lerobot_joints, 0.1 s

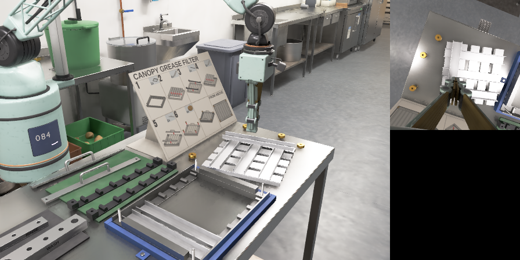R joints -22 48 85 -1 48 10, 856 324 960, 0 -2 -100, 21 -98 2, 0. Torso joints 153. Base. Camera 1357 -640 1422, -56 73 -41, 79 61 0
{"j1.pos": -21.7, "j2.pos": 47.9, "j3.pos": 84.6, "j4.pos": -1.2, "j5.pos": 47.9, "j6.pos": 10.1, "grip.pos": 0, "t1.pos": 153.1, "forward.pos": 0.0, "left.pos": 0.0, "turn_left.pos": 0.0}

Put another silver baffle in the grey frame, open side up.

{"j1.pos": -21.9, "j2.pos": 48.1, "j3.pos": 84.7, "j4.pos": -0.2, "j5.pos": 47.3, "j6.pos": 9.7, "grip.pos": 2, "t1.pos": 153.1, "forward.pos": 0.0, "left.pos": 0.0, "turn_left.pos": 0.0}
